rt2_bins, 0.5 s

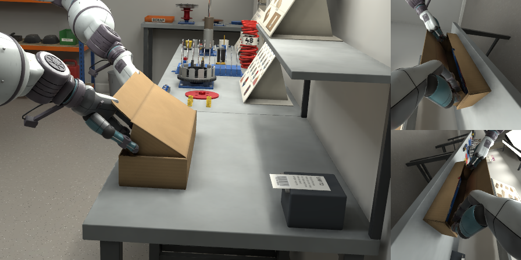R 670 -203 839, 73 -15 -66, 20 98 0, 0, tips 21 48 152, 29 65 153, 6 67 152. L 672 199 844, 75 13 -65, -17 99 0, 0, tips 22 -48 152, 32 -65 153, 8 -64 153. Base. Camera 848 -1324 1221, -3 96 -29, 100 5 4

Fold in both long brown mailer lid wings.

0 128 130 131 129 124 130 255 128 128 128 128 128 128 128 128 128 126 127 132 128 122 126 255 129 127 127 128 128 128 128 128 128 128 128 128
